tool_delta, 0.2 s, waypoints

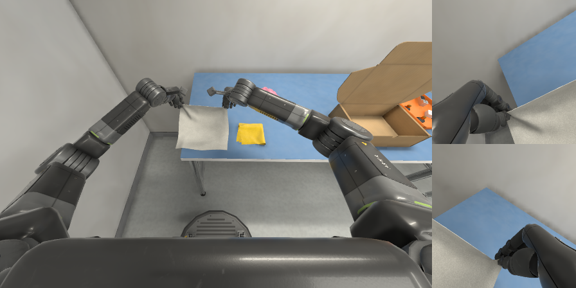R 45 478 532, -14 98 14, 0 -14 99, 0, tips 15 49 124, 23 52 126, 3 47 126, -13 47 121, -28 49 109. L -169 477 534, 15 98 15, -1 15 -99, 0, tips 15 -51 123, 24 -54 127, 5 -43 124, -13 -47 122, -28 -49 109. Base. Head 0 54. Camera 1374, 0 84 55, 100 0 0

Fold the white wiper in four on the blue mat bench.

R500499498500500500501t506538476i494471486m503487492r500500500l500500500 L501501498t506464476i494530485m500508495l500500500 B500500500 E500499
